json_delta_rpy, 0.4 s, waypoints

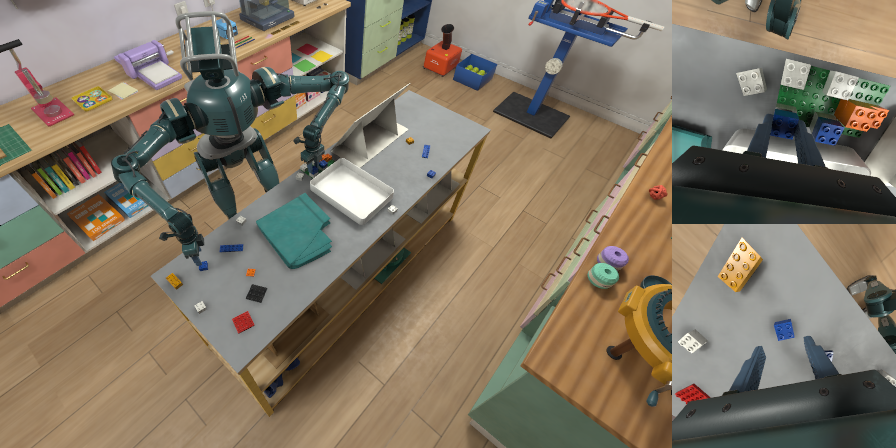R 533 -396 886, 1 1 -100, -94 35 -1, 54. L 353 247 853, 0 -1 -100, -20 98 -1, 30. Base. Camera 1468 -410 2114, -49 35 -80, 57 82 1

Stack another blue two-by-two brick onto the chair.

{"right": {"position": {"x": 0.0, "y": 0.0, "z": -0.1}}, "left": {"position": {"x": 0.2, "y": -0.2, "z": -2.0}, "rotation": {"roll": 0.0, "pitch": 0.0, "yaw": 0.5}, "grip": 0.20}, "base": {"forward": 0.0, "left": -0.1, "turn_left": 0.0}}
